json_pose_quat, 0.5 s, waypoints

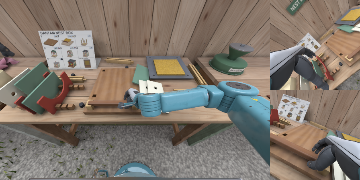R 437 48 75, 6 44 -90, 100 -1 6, 37, tips 15 21 124, 24 73 125, 6 73 125. L 373 399 358, 0 0 -100, -100 0 0, 96, tips 15 12 123, 23 -106 124, 6 -106 125. Base. Head 0 48. Camera 154 0 492, 67 0 -74, 0 -100 0
{"right": {"position": [0.437, 0.048, 0.075], "rotation": [0.135, -0.687, -0.691, -0.180], "gripper": 0.037, "thumb": [0.015, 0.021, 0.124], "index": [0.024, 0.073, 0.125], "middle": [0.006, 0.073, 0.125]}, "left": {"position": [0.373, 0.399, 0.358], "rotation": [0.000, 0.707, -0.707, 0.000], "gripper": 0.096, "thumb": [0.015, 0.012, 0.123], "index": [0.023, -0.106, 0.124], "middle": [0.006, -0.106, 0.125]}, "base": [0.000, 0.000, 0.000], "head": [0.001, 0.838]}

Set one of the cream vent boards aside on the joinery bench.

{"right": {"position": [0.436, 0.035, 0.115], "rotation": [0.134, -0.684, -0.695, -0.177], "gripper": 0.039, "thumb": [0.015, 0.020, 0.124], "index": [0.024, 0.074, 0.125], "middle": [0.006, 0.074, 0.125]}, "base": [0.001, -0.001, 0.000]}
